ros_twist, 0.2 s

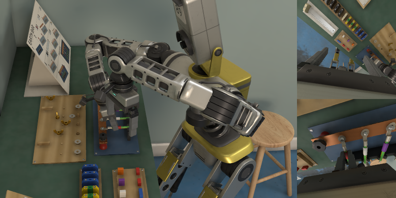R 261 -209 57, -24 15 -96, -49 -87 -1, 10. L 401 46 311, 0 0 -100, 0 -100 0, 110. Base. Camera 984 928 1152, -50 -64 -58, -81 59 4

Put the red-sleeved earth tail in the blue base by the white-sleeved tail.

right_twist: {linear: {x: 0.000, y: 0.000, z: 0.000}, angular: {x: 0.00, y: 0.00, z: 0.00}}
right_gripper: {position: 0.025}
left_twist: {linear: {x: 0.000, y: 0.000, z: 0.000}, angular: {x: 0.00, y: 0.00, z: 0.00}}
left_gripper: {position: 0.110}
cmd_vel: {linear: {x: 0.000, y: 0.000}, angular: {z: 0.00}}
